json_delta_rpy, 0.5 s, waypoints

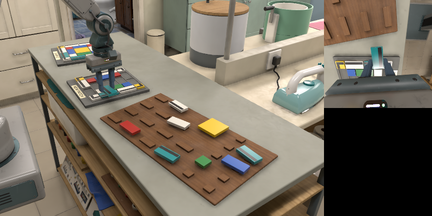R 457 232 68, 0 -1 -100, -99 -12 0, 31. Base. Camera 158 -732 561, 41 76 -51, 88 -48 0

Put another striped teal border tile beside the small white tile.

{"arm": {"position": {"x": -33.8, "y": 82.8, "z": -13.3}, "rotation": {"roll": 0.3, "pitch": 0.1, "yaw": -4.4}, "grip": 0.00}, "base": {"forward": -0.2, "left": 0.0, "turn_left": 0.0}}
